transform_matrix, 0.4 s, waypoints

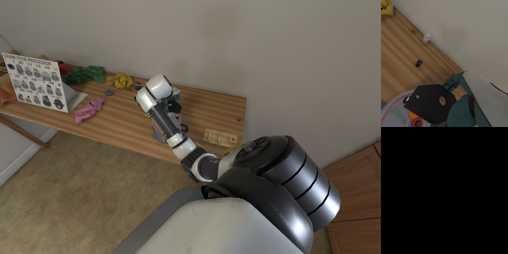R 507 -339 174, 0 0 -100, 61 -79 0, 73, tips 16 4 124, 23 92 126, 6 91 125, -10 43 56, -22 42 51. Base. Head -43 53. Camera 46 -54 690, 44 -41 -80, -68 -73 0
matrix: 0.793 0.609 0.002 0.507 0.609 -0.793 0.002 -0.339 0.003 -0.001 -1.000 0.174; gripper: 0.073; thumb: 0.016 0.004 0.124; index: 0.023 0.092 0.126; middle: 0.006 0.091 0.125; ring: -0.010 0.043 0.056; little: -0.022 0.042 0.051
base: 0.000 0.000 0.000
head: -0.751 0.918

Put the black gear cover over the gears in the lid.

matrix: 0.852 0.523 0.006 0.512 0.523 -0.852 -0.001 -0.331 0.005 0.004 -1.000 0.167; gripper: 0.058; thumb: 0.016 0.025 0.123; index: 0.023 0.081 0.126; middle: 0.006 0.080 0.124; little: -0.021 0.041 0.051
head: -0.749 0.919
